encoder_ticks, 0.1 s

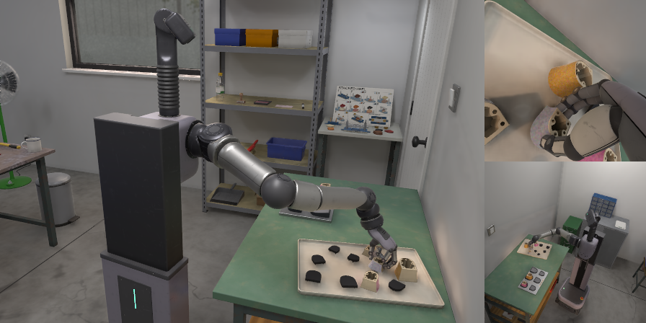R joints 112 124 60 84 51 69 -104, 162 -665 851, 4 15 -99, -23 -96 -15, 30, tips 13 16 105, 20 59 105, 6 59 105, -8 34 50. Torso joints 798. Base. Camera -926 -713 1505, 86 40 -33, 43 -90 2
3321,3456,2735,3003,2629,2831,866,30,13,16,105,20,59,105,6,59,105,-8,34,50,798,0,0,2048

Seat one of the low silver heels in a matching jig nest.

3294,3466,2819,3039,2640,2892,841,16,14,37,100,19,49,103,5,48,102,-9,34,49,798,0,0,2048
